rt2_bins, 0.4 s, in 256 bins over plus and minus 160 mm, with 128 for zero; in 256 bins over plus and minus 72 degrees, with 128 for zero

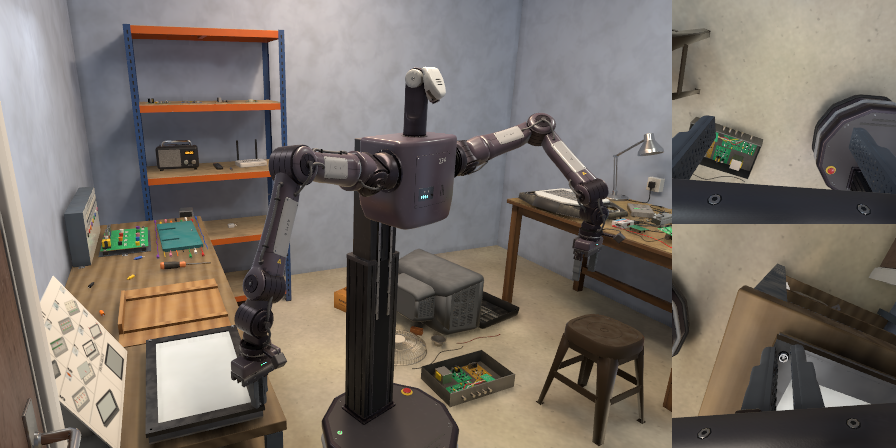R 203 -682 811, 0 0 -100, 14 -99 0, 11. L 439 455 897, 0 0 -100, 0 -100 0, 110. Base. Camera 1034 -1161 1525, -73 62 -29, 65 76 0

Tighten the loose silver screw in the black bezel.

0 128 128 128 128 128 63 255 128 128 128 128 128 128 0 128 128 128
